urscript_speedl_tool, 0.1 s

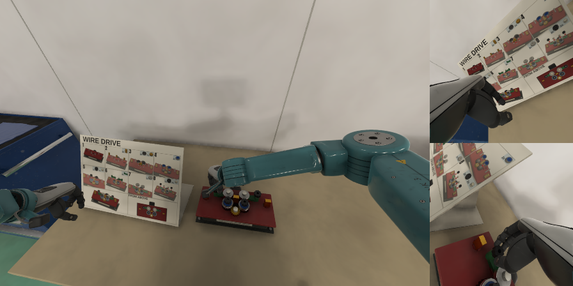R 4 495 359, -1 100 0, -34 0 94, 15, tips 7 31 123, 24 60 125, 5 61 125. L -408 434 236, 0 100 0, 10 0 -99, 9, tips 15 -29 125, 15 -64 125, 6 -44 74. Base. Camera 598, 0 61 79, 100 0 0

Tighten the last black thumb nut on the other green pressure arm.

speedl(in_tool([0.000, 0.000, 0.000, 0.00, 0.00, 0.00]), a=5) # right
rq_move(255) # right
set_thumb([0.013, -0.001, 0.001]) # right
set_index([0.000, 0.000, 0.000]) # right
set_middle([0.000, 0.000, 0.000]) # right
speedl(in_tool([0.000, 0.000, 0.000, 0.00, 0.00, 0.00]), a=5) # left
rq_move(229) # left
set_thumb([0.000, 0.000, 0.000]) # left
set_index([0.000, 0.000, 0.000]) # left
set_middle([0.000, 0.000, 0.000]) # left
set_base([0.000, 0.000, 0.00])
